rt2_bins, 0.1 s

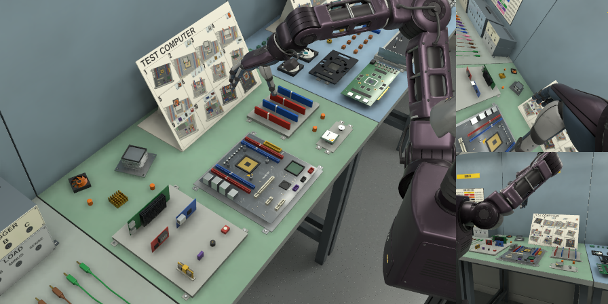R 479 -267 327, 0 0 -100, 100 0 0, 81, tips 13 -10 103, 18 89 104, 3 90 105, -11 90 102, -24 88 86. Base. Camera 292 618 1043, 19 -67 -72, -96 -27 0

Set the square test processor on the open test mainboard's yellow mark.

0 128 128 128 128 128 128 0 128 128 128 128 128 128 128 127 128 128 128 128 128 128 128 128 128 128
